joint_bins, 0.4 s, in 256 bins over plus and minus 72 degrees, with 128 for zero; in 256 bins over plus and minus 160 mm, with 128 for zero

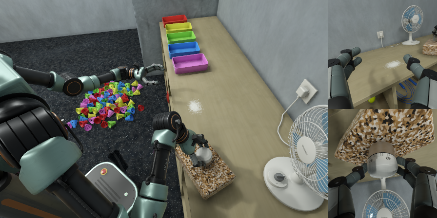R joints -11 48 128 15 -99 -8, 418 -459 126, 31 -46 -83, 87 50 4, 54, tips 0 -37 145, 12 34 146, -12 34 147. L joints 36 -3 39 99 -69 -30, 666 -16 153, 35 -93 10, -90 -37 -22, 89, tips 0 54 146, 12 -52 147, -12 -52 147. Torso joints 606. Camera 111 -573 759, 47 46 -75, 64 -76 -7

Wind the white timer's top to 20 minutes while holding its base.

128 128 128 128 128 128 120 128 110 131 128 141 130 128 141 130 128 128 128 128 128 128 181 128 128 128 128 128 128 128 128 128 128
